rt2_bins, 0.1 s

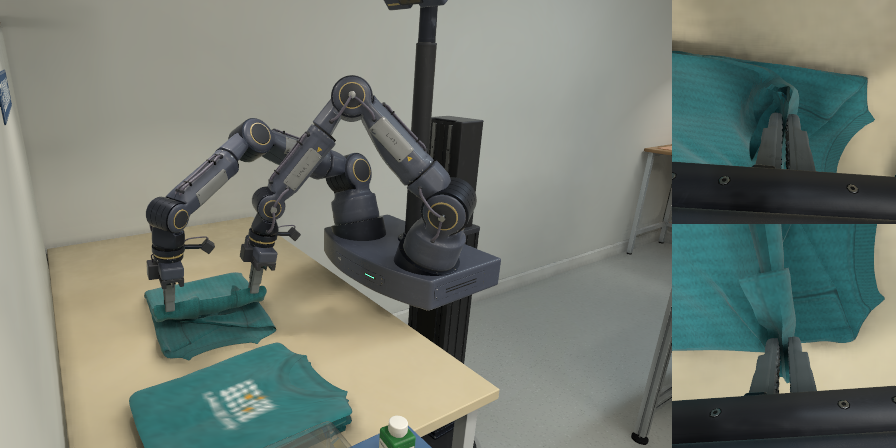R 648 -97 88, 6 -10 -99, 13 99 -9, 8. L 446 -72 88, 16 -11 -98, 13 99 -9, 4. Base. Camera 899 935 625, -54 -78 -32, -82 57 1

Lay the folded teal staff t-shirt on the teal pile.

0 129 133 122 126 128 128 242 129 133 122 125 128 128 249 128 128 128
